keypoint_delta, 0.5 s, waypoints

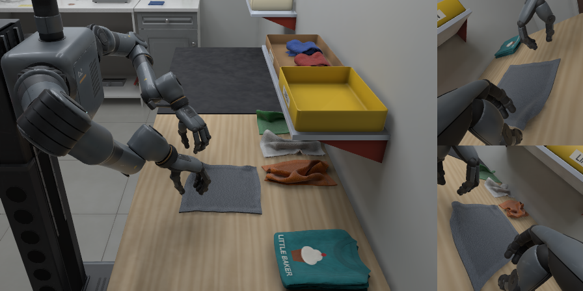R -81 689 918, 4 100 1, 91 -4 42, 29, tips 17 24 124, 26 69 124, 6 70 125, -15 70 121. L -87 696 1156, 3 100 -2, -78 4 62, 29, tips 17 -24 124, 26 -70 125, 6 -70 124, -15 -70 121. Base. Camera 782, 0 51 86, 100 0 0

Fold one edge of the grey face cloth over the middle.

R486508506496500498504500502t500500500i500500500m500500500r500500500 L488506496494500500506500500t500500500i500500500m500500500r500500500 B500500500
